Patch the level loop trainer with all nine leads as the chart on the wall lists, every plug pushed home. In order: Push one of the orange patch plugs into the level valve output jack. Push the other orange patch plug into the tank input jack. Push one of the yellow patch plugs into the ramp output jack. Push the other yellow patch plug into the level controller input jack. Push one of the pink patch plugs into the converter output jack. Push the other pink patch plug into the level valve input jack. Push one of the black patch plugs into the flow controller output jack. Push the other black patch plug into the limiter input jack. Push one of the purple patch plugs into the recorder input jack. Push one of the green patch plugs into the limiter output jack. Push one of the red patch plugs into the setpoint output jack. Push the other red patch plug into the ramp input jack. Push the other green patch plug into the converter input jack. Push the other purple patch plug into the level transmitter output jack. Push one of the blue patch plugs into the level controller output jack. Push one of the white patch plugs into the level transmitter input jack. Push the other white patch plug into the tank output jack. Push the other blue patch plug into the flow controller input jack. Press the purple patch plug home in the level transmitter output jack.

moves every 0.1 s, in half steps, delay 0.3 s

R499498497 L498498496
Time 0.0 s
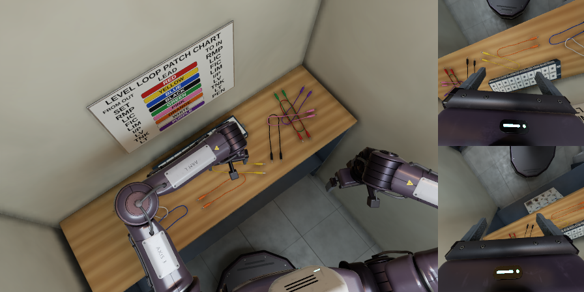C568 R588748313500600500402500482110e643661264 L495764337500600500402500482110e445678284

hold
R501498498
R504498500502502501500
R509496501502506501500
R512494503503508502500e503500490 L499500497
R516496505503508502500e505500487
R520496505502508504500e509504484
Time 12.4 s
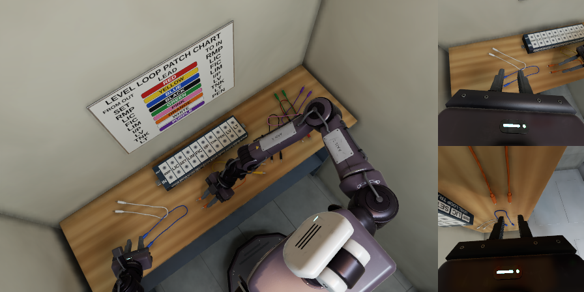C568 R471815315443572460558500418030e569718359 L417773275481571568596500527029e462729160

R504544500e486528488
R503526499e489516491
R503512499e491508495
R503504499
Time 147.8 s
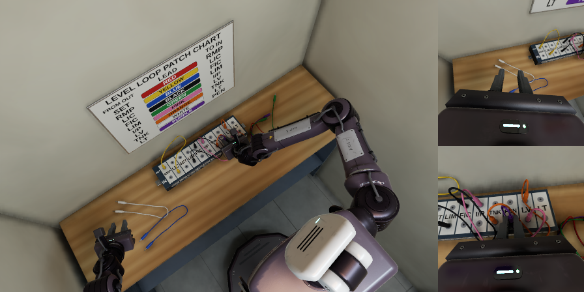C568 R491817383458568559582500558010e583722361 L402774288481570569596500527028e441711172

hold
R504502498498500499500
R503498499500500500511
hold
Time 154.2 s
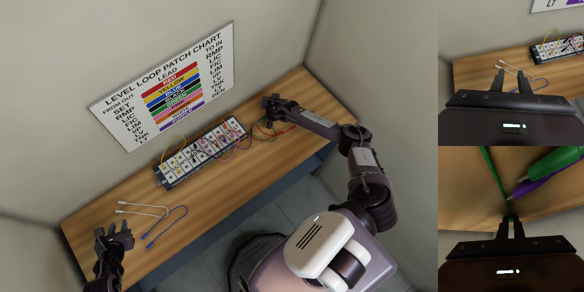C568 R549829440513571569402500519011e600747349 L402774289481570569596500527028e441711171

hold
R504486498499496497500
R502464497499492495500
R498432496496478486500e529468514
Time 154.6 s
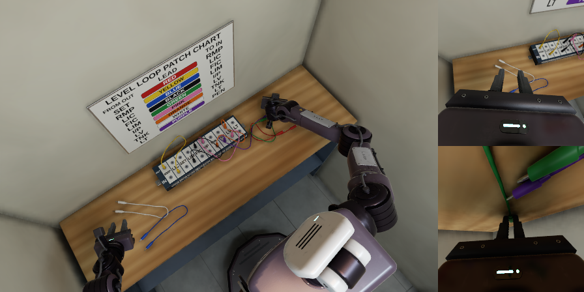C568 R549829440513571569402500519010e600747349 L401774289481570569596500527028e441711172

R496410491494464478500e536454518
R497402482493450468500
R493406473492440461500
R489412466493436459500
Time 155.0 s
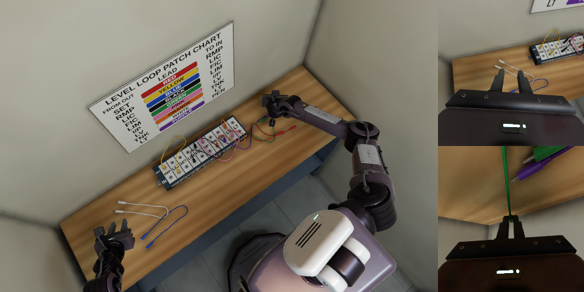C568 R548819440510572569401508506010e605743350 L402774289481570569596500527028e441711171

R488418465495436460500
R487420462497436461500
R486420460497434461500
R487420458501432462500
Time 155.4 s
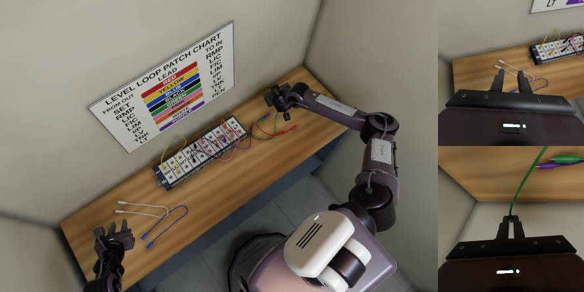C568 R546799434500574567414534463010e615733353 L402774289481570569596500527028e441711171

R489420459503434463500
R489420459506434462500e515460502
R486420460508434463500
R486420460508434466500
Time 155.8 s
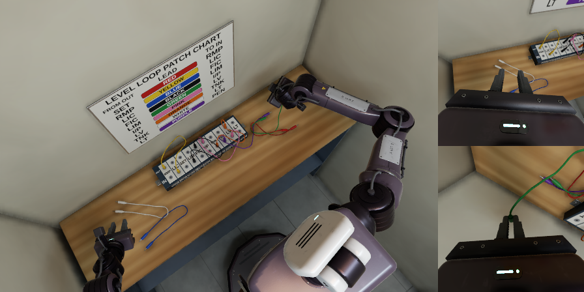C568 R543782425489576564455554429010e621724353 L402774289481570569596500527028e441711171

R487420462510432467500
R489418466515434467500
R490416469516434468500
R491414472518434469500
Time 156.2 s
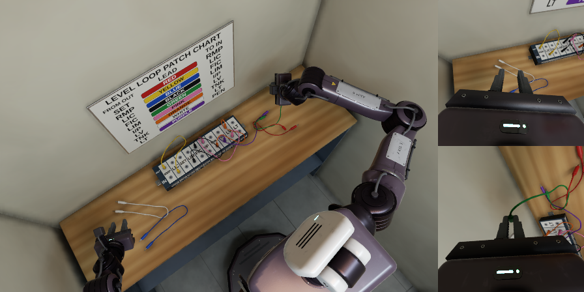C568 R540767418480577561503562422010e625716352 L402774289481570569596500527028e441711171

R493414473518434469500
R490416469520434470500
R488424465522436474500e502468501
R488446465519448479500e505468496
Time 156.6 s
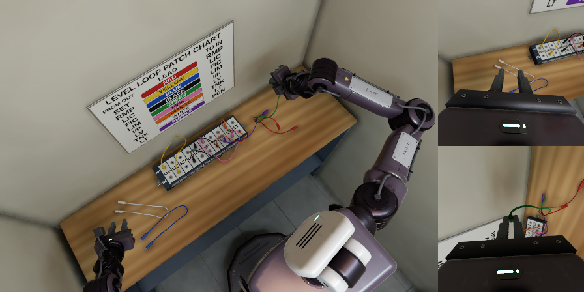C568 R537747410468576556560562449010e628710351 L402774289481570569596500527028e441711172

R491468467516462484500e505478496
R494486478509478492500e501486498
R497494489504490498500
R500498496501496498500
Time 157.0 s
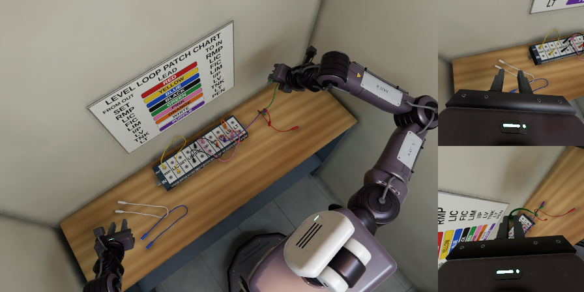C568 R534732403459576551584553489010e629704351 L402774289481570569596500527028e441711172

hold
hold
hold
hold
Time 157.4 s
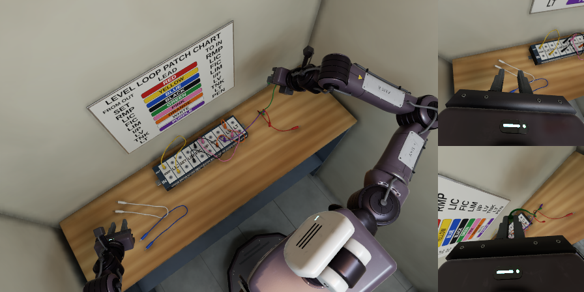C568 R533732401458576550587550498010e630703350 L402774289481570569596500527028e441711172

hold
hold
hold
hold
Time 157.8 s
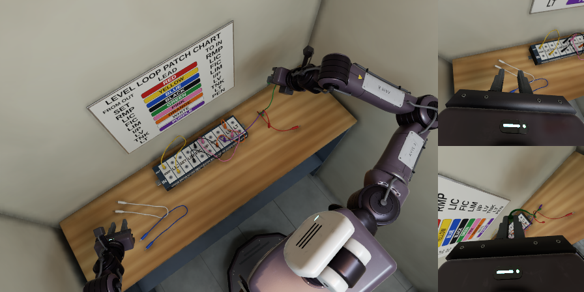C568 R533731401458576550587550498010e630703350 L402774289481570569596500527028e441711172

hold
hold
hold
hold
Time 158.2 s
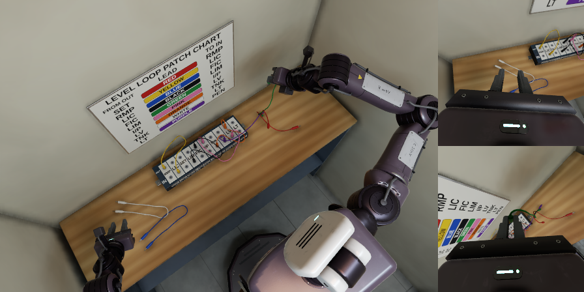C568 R533732401458576550587550498010e630703350 L402774289481570569596500527028e441711172

hold
hold
hold
hold
